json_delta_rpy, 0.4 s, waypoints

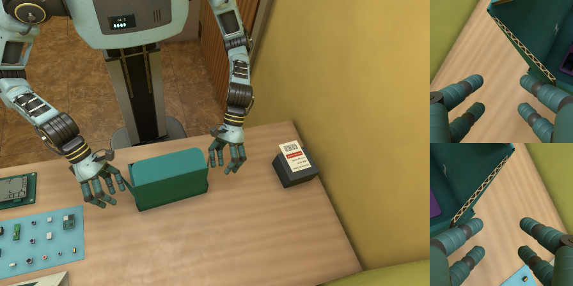R 467 -208 156, 66 26 -71, 71 -52 47, 39, tips 18 -28 131, 19 28 131, -19 27 131, -19 -28 131. L 497 126 155, 59 -38 -71, -80 -38 -46, 39, tips 19 28 131, 19 -28 131, -19 -27 131, -19 28 131. Base. Camera 791 -126 915, -43 29 -86, 40 91 11

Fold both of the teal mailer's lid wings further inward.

{"right": {"position": {"x": 0.3, "y": 4.3, "z": 0.4}, "rotation": {"roll": 0.0, "pitch": -0.1, "yaw": 0.6}, "thumb": {"thumb_x": 0.2, "thumb_y": -0.1, "thumb_z": -0.6}, "index": {"index_x": 0.0, "index_y": -0.1, "index_z": -0.5}, "middle": {"middle_x": 0.0, "middle_y": 0.3, "middle_z": 0.1}, "ring": {"ring_x": 0.0, "ring_y": 0.4, "ring_z": -0.6}}, "left": {"position": {"x": -1.3, "y": -3.6, "z": 0.4}, "rotation": {"roll": 0.0, "pitch": 0.6, "yaw": 0.0}, "thumb": {"thumb_x": 0.0, "thumb_y": 0.2, "thumb_z": 0.0}, "index": {"index_x": 0.0, "index_y": -0.8, "index_z": 0.1}, "ring": {"ring_x": 0.0, "ring_y": 0.8, "ring_z": -0.1}}, "base": {"forward": 0.1, "left": 0.0, "turn_left": 0.0}}
